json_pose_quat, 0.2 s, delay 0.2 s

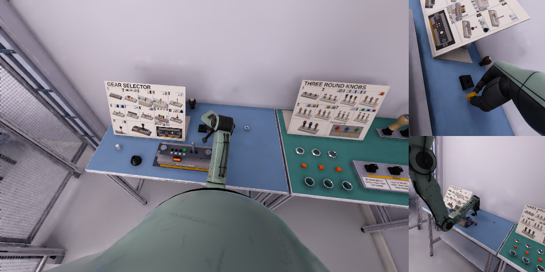R 680 35 907, 23 -15 -96, 79 61 10, 0, tips 19 42 149, 22 70 150, 8 53 81, -13 49 72. Base. Camera 103 8 1647, 58 6 -82, 11 -99 0
{"arm": {"position": [0.680, 0.035, 0.907], "rotation": [0.138, 0.441, 0.887, -0.013], "gripper": 0.000, "thumb": [0.019, 0.042, 0.149], "index": [0.022, 0.070, 0.150], "middle": [0.008, 0.053, 0.081], "ring": [-0.013, 0.049, 0.072]}, "base": [0.000, 0.000, 0.000]}

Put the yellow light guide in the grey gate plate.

{"arm": {"position": [0.645, 0.098, 0.958], "rotation": [0.135, 0.495, 0.858, -0.023], "thumb": [0.020, 0.055, 0.145], "index": [0.023, 0.059, 0.146], "middle": [0.008, 0.053, 0.077], "ring": [-0.013, 0.051, 0.068]}, "base": [0.000, 0.000, 0.001]}
